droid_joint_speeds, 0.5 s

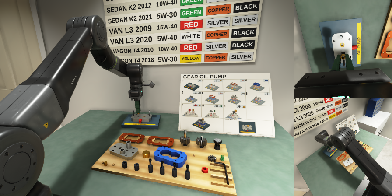R joints -3 66 43 0 71 88, 762 -27 80, 0 0 -100, -100 -8 0, 15. Torso joints 529. Base. Camera -94 -308 410, 93 25 -28, 24 -97 -5

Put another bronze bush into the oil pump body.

[0.00, 0.03, 0.00, 0.00, -0.03, 0.00, 1.00, 0.000, 0.000, 0.000, 0.000]
